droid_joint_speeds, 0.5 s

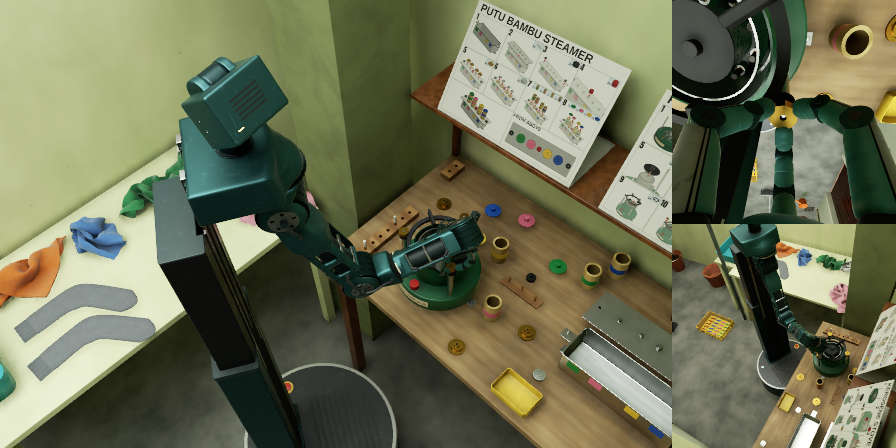R joints 2 17 96 43 -111 101, 464 57 202, 1 0 -100, 6 -100 0, 20, tips 0 -19 151, 16 9 150, -16 9 151. Torso joints 845. Base. Camera 111 -838 1648, 5 61 -79, 97 -22 -11

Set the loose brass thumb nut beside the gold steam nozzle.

[0.00, 0.00, 0.00, 0.00, 0.00, 0.00, 0.96, 0.000, 0.000, 0.000, 0.000, -0.002, 0.002, -0.002, 0.000, 0.000, 0.000, 0.000, 0.000, 0.000]
